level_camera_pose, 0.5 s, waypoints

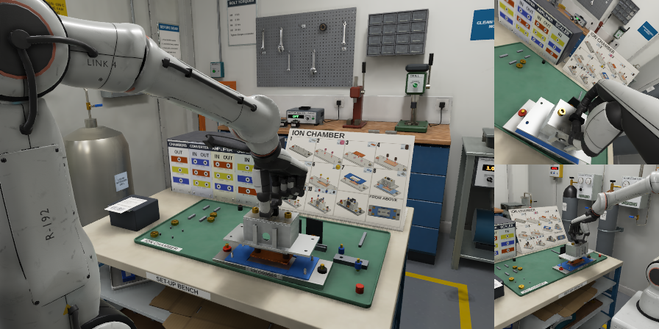R 52 346 781, 0 100 2, 45 -2 89, 0, tips 23 52 155, 26 80 157, 9 64 89, -15 61 79, -31 60 72. Base. Camera 491, -1 27 96, 100 3 0
R513586445500600502545498589000t500500500i500500500m500500500r500500500l500500500 B500500500

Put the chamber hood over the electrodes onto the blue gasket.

R513594445501600504548496588000t505519489i504480487m500499500r500501500l501500500
